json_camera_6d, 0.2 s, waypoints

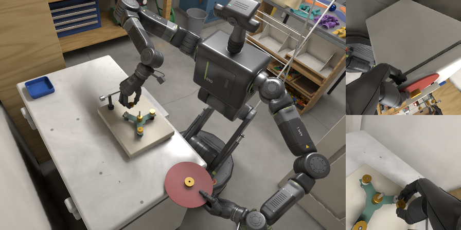R -179 -49 1055, -10 65 75, -82 37 -43, 17, tips 15 31 124, 24 62 126, 6 63 125, -10 43 56, -22 42 51. L 108 306 946, -72 -68 16, 28 -50 -82, 10, tips 15 -35 124, 25 -60 125, 6 -60 125, -10 -43 56, -22 -41 51. Base. Camera 1756, 10 -65 -75
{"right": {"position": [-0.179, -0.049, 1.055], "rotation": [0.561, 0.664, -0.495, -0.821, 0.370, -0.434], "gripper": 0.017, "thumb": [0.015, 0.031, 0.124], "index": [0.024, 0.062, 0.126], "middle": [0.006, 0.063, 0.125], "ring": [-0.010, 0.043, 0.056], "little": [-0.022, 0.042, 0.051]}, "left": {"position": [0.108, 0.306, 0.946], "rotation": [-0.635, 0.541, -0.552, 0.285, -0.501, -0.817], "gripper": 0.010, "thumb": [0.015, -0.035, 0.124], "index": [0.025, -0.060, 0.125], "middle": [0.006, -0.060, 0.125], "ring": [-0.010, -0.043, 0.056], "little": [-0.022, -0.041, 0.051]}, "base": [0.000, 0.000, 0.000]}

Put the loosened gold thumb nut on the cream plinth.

{"right": {"position": [-0.165, -0.057, 1.064], "rotation": [0.127, 0.760, -0.637, -0.986, 0.029, -0.161], "gripper": 0.002, "thumb": [0.016, 0.042, 0.122], "index": [0.024, 0.058, 0.125], "middle": [0.006, 0.056, 0.122], "ring": [-0.010, 0.043, 0.056], "little": [-0.022, 0.042, 0.050]}, "left": {"position": [0.108, 0.305, 0.945], "rotation": [-0.635, 0.539, -0.554, 0.294, -0.495, -0.818], "gripper": 0.000, "thumb": [0.022, -0.080, 0.096], "index": [0.018, -0.030, 0.109], "middle": [0.005, -0.034, 0.109], "ring": [-0.010, -0.044, 0.056], "little": [-0.021, -0.041, 0.052]}, "base": [0.000, 0.000, 0.000]}
